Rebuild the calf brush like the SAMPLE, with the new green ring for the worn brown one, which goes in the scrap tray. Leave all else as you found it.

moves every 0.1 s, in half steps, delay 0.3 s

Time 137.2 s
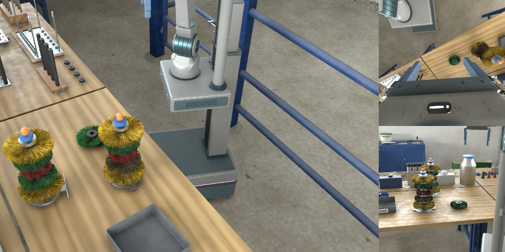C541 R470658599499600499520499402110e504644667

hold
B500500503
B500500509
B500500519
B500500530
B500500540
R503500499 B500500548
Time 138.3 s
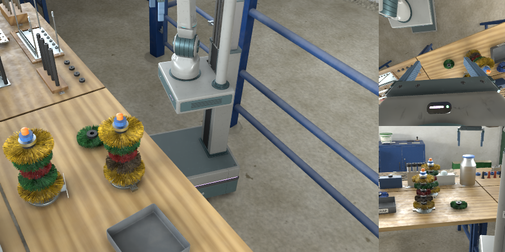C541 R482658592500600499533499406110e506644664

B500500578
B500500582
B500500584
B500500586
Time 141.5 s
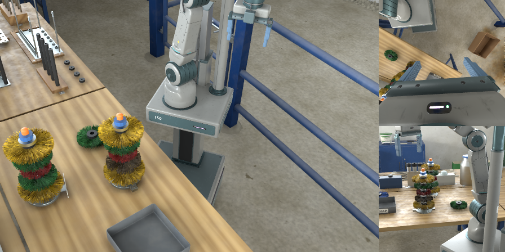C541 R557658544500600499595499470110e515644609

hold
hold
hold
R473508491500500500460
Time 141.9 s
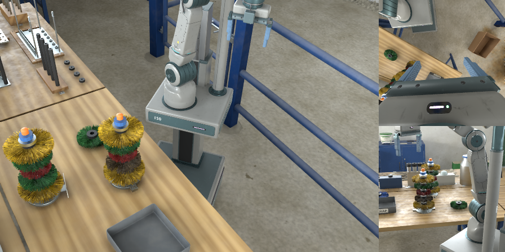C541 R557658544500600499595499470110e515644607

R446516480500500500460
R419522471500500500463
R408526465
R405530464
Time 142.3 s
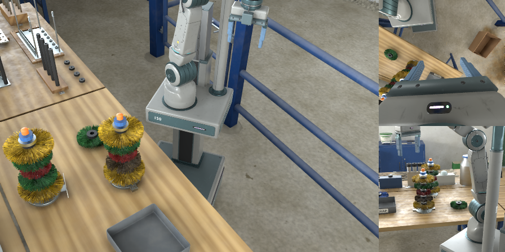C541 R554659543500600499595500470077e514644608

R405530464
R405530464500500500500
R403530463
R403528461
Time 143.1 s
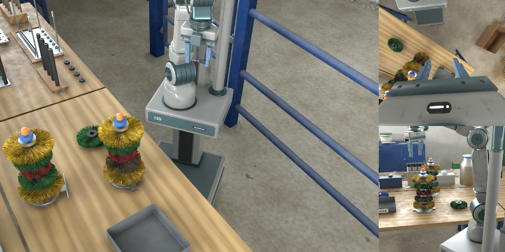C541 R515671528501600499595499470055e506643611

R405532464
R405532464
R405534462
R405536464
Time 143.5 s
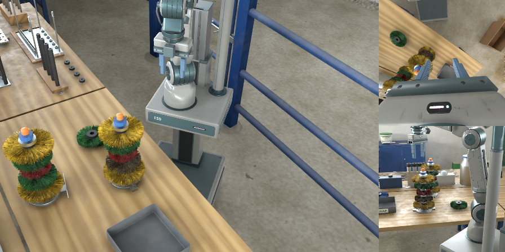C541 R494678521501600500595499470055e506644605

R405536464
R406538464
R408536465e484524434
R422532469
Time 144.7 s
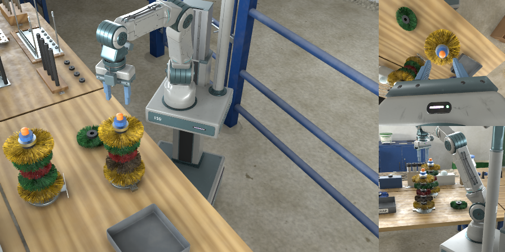C541 R454693505500600500595500470055e499653579

R501552498
R501562498
R501556498
R502544501
R500532500
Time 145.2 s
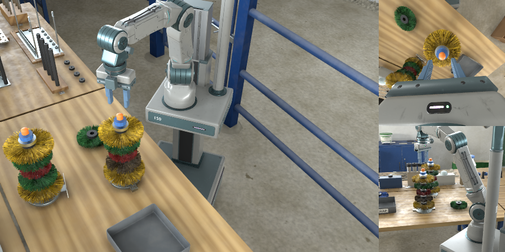C541 R454699505500600500595500470046e499652579

R499518502
hold
hold
hold
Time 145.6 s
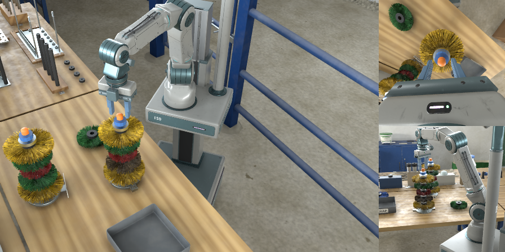C541 R454708505500600500595500470046e500652580

R500500500500500500460
R500500500500500500460
R500500500500500500462
hold
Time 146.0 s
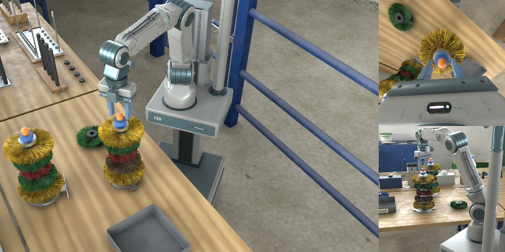C541 R454709505500600500595500470046e500652580

R500498500
R500490500
R500478500
R500458500
R497450501500502500500
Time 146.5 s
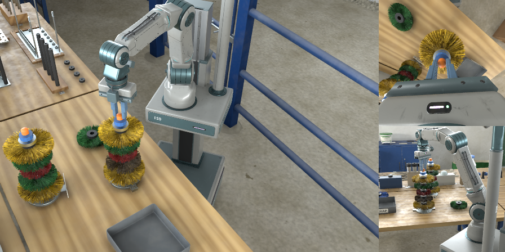C541 R454709505500600500595500470020e500652580

R494448506500510500500
R489454520500520500500
R480492542500540500500
R470534559500558500500
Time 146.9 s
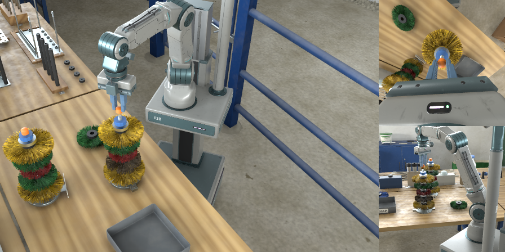C541 R454701505500600500595500469020e500652580

R464562568502568501500
R461570571502570501500
R461574571500570500500
R461572573500572500500
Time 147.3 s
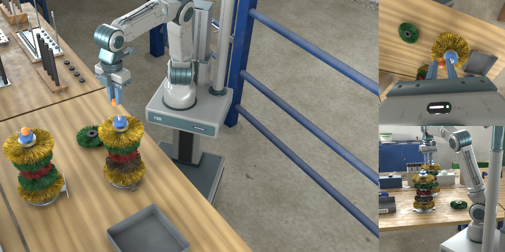C541 R449702515500600499580500440020e500650585

R461572573500572500500
R461572571502572501500
R461574573502572501500
R461572573499572502500e499500504
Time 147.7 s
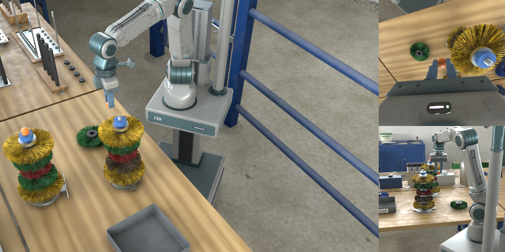C541 R441718530500600500539500408020e499647594

R461572571499572502500
R463572572502572501500
R461574571502572501500
R461574573500572500500
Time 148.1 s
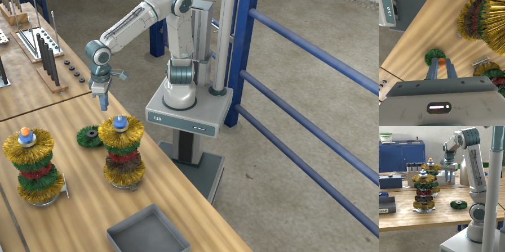C541 R433733545500600499487499401020e498646596

R461572571500572500500
R459572571502572501500
R459572571501572503500
R461574571501572503500
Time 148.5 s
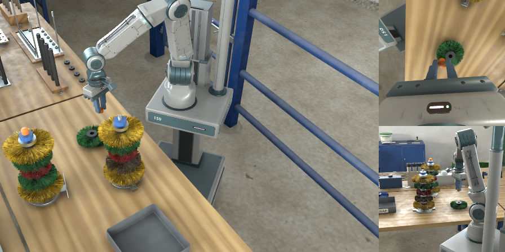C541 R425749561501600500439500421020e496648591

R464576568500568500500
R467580561500560500500
R478576541500540500500
R491568520500520500500
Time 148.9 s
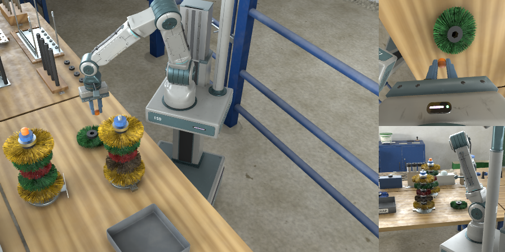C541 R416765576500600500407500463020e489653581

R497552508
R499534502
R500516500
hold
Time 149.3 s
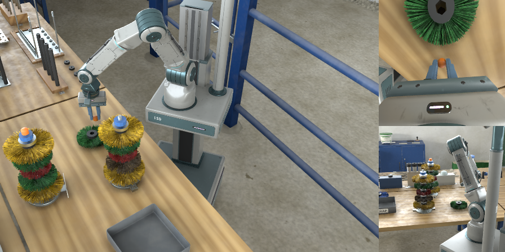C541 R412780583501600500401501488020e476661572

hold
R501500498500500500539
hold
R500500500
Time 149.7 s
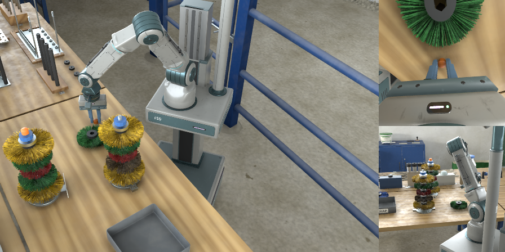C541 R412783583500600500401500487020e474663571

hold
R500482500
R501454498
R502424494
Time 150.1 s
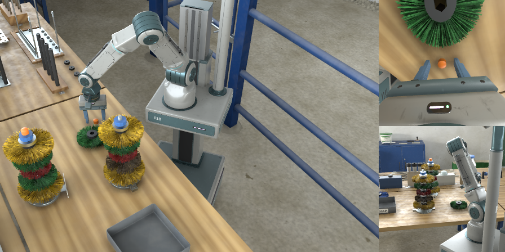C541 R412783583500600500401500487059e474663571

R506406487
R517404470e568466529
R528412448e570472524
R536422430
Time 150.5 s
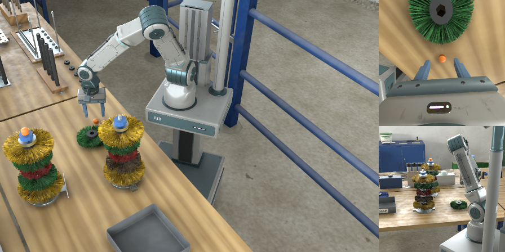C541 R413772582500600500401500487059e479659574

R541430423
R543434422
R541434421
R541432421500500500500
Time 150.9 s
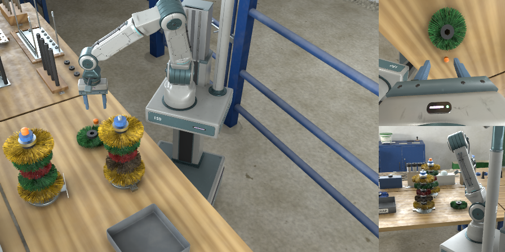C541 R419754571500600500401500487059e493653580

R541432423
R543434422
R541434421
R541434421500502500500
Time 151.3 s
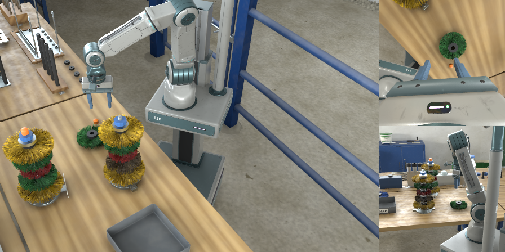C541 R428739554500600500401500488059e503650584

R541434423
R543434422
R541434421e517516468
R541434421
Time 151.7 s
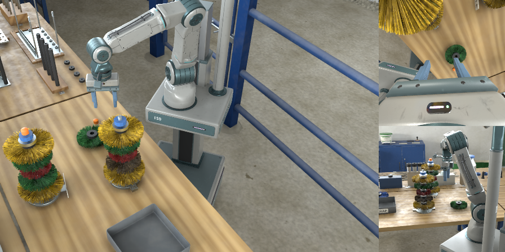C541 R436725538500600500401500488059e509650584

R541434421
R540436425
R540440425
R532464437
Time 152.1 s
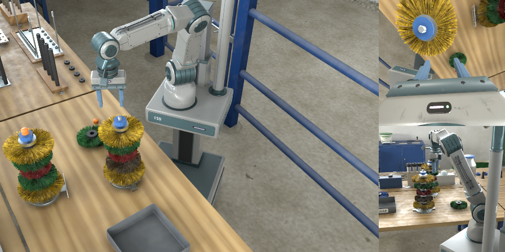C541 R445711521499600500401500488059e513653578

R523504455
R513540475
R506560489
R501560498
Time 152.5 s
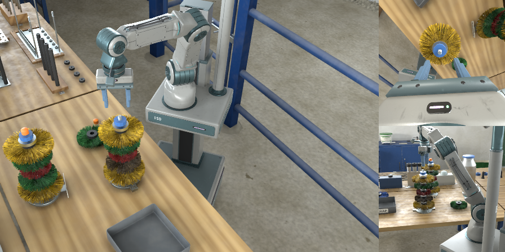C541 R453701507499600500401499488059e513658570

R499548502
R499530502
hold
hold
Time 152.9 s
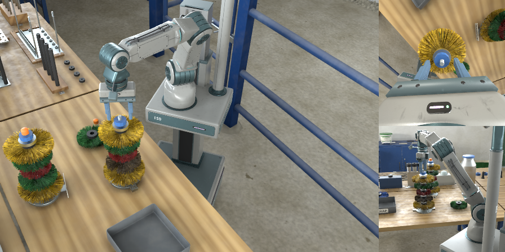C541 R454713505500600500401500488059e515660568

hold
R500500500
R500500500500500500460
R500500500500500500460
R498500499500500500460
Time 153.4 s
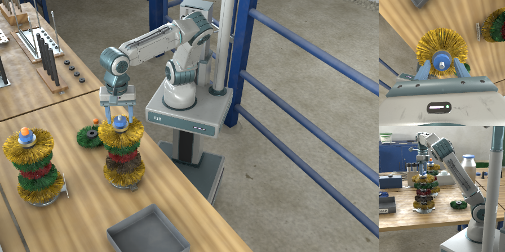C541 R454715505500600500401500488059e516660567

R498500499500500500490
R498500499500492500490
R498500499500452500490
R498500499500408500500e480488516
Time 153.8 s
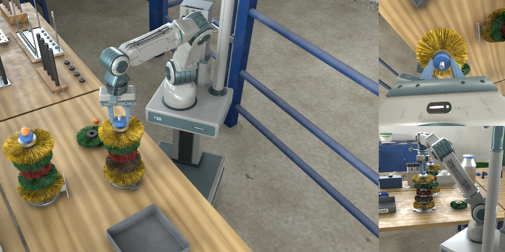C541 R454715505500600500401500488041e516660567

R500500500501382498500
R500500500499376497500
R500498500499378497500
R500498500501380498500
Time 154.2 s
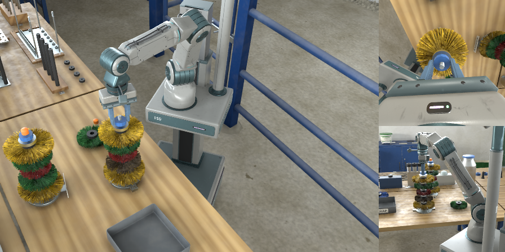C541 R454715505499600500415500448041e514659569

R500498500501380498500e478490514
R502498501501380498500
R502498501501380498500
R502498501501380498500
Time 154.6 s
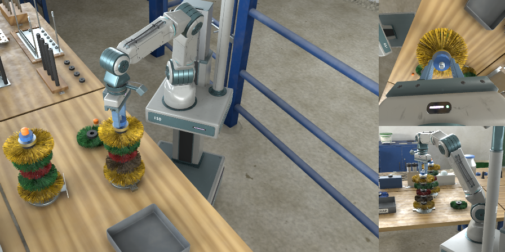C541 R454715505499600500486500401041e508655574

R502498501501380498500
R501498503501380498500
R501498503501380498500e485498506
R501498503501380496500
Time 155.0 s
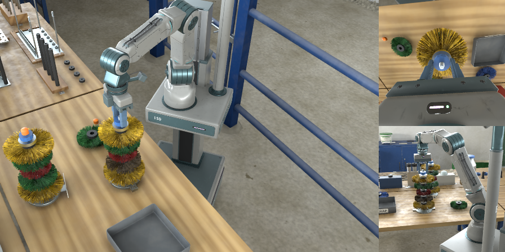C541 R454715504499600500567500425041e504653577

R501498503501380496500
R499498502501380498500
R499496502501380498500
R499496502501380496500
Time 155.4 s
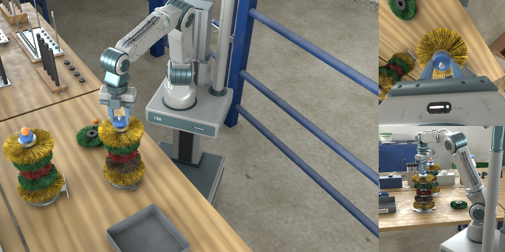C541 R454715504499600500600501503041e500652579

R499496502501380496500
R499496502501380498500
R499496502501380498500e491500501
R499496502501380498500
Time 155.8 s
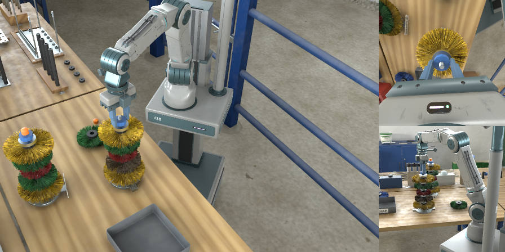C541 R454715504499600499562501579041e497652581

R499496502501378498500
R500496500501386498500
R498496499501428498500
hold
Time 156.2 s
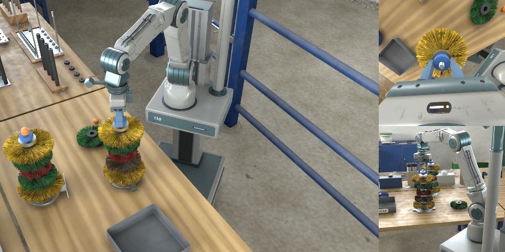C541 R454715505500600499480501598041e495651583

R498496499500496500500
hold
R500500500
hold
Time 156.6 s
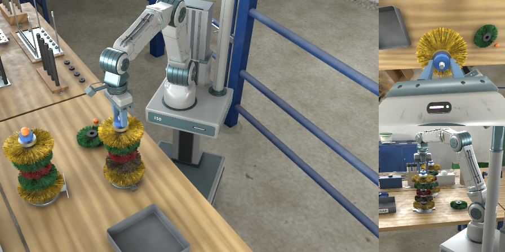C541 R454715505500600500441500580041e493651583

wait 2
R500498500502548501512
R498498499502598501500
R500498500502620501500
R500500500499620502500
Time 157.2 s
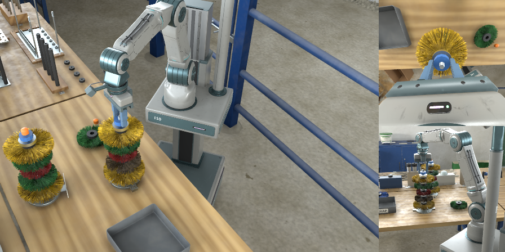C541 R454715505500600500443500582041e493651583

R500500500499620502500
R500500500502620501500
R500500500502620501500
R500500500502620501500
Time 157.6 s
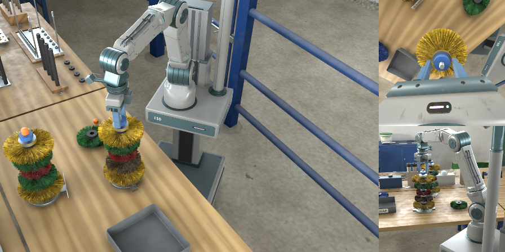C541 R454715505500600500524500597053e495652582

R501500503500620500500e520502492
R500500500500620500500
R501500498501620503500
R498500499502620501500
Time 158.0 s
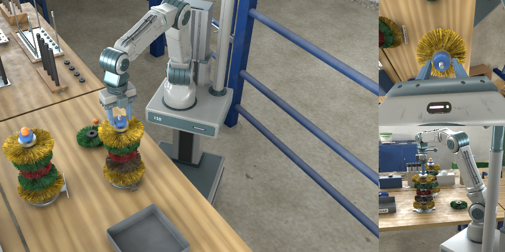C541 R454714505500600500590500544053e497652581

R499502502500620500500
R499500502500620500500
R500500500502620501500
R499500497502620501500e522508484
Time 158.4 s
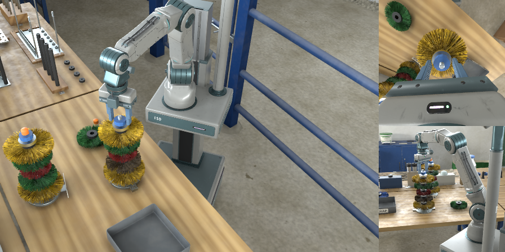C541 R454715505500600500591500459053e500653579

R500500500502620501500
R502500501501620503500
R500500500499620502500
R500502500500620500500
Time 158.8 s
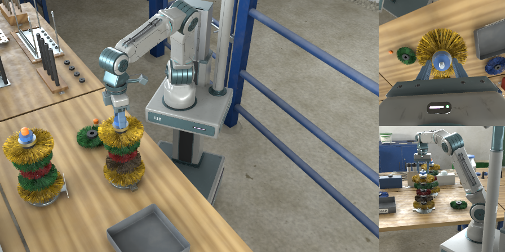C541 R454715504500600500528500404053e504654577

R499500502500620500500e526514479
R498500499502620501500
R501500498502620501500
R498500499501612503500
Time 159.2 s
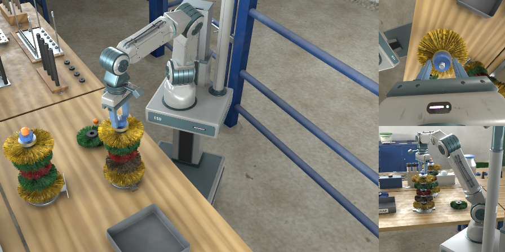C541 R454715505500600500444500417053e508655574

R499500502499572502500
hold
hold
hold
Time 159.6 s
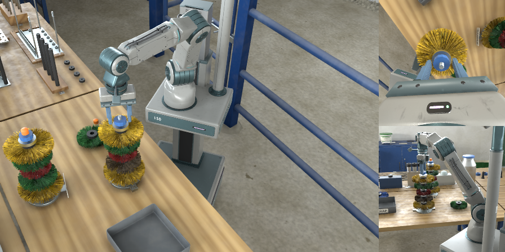C541 R454715505500600500401500484053e514659569

R500500500500500500460
R500500500500500500460
R500500500500500500460
R500500500500500500490
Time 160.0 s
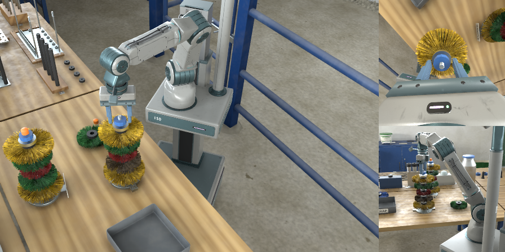C541 R454715505500600500401500489053e515659569

R500500500500492500490
R500500500501452498490
R500500500501408498500
R500500500501384498500e477486520
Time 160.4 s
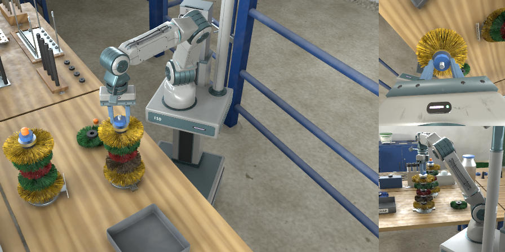C541 R454715505500600500401500488040e515659569

R500500500501380498500
R500500500501380498500
R500500500501380498500
R500500500501380498500
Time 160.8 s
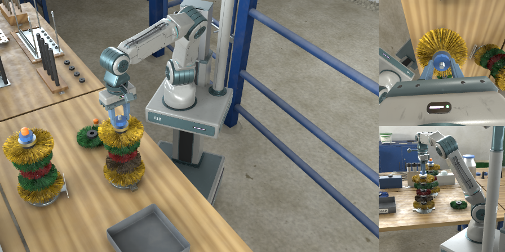C541 R454715505499600500429499430040e511657572

R500498500501380498500
R502498501501380498500e484496509
R502498501501380498500
R502498501501380498500
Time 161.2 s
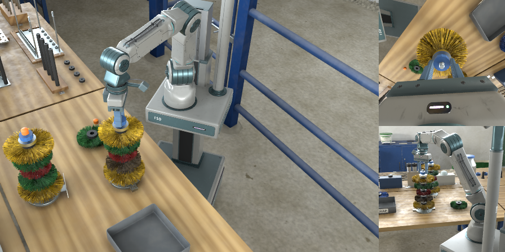C541 R454715505499600500507500400040e506654576

R502498501501378498500
R501498503501378498500
R499498502501380498500
R499498502501380498500
